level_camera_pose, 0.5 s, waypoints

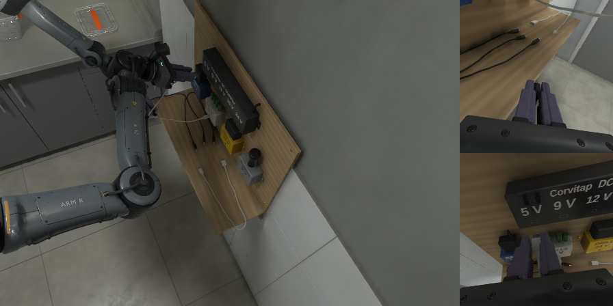R -53 745 718, 79 47 40, 45 0 -89, 16. L -198 998 761, 69 47 -55, -62 0 -79, 10. Base. Camera 1055, 9 86 51, 99 -10 0
R487686430579547540545500411016 L451750440569547445438500421010 B500500500

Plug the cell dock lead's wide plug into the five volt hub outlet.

R490687431582541541545500411000 L451750440569547445438500421000 B500499500
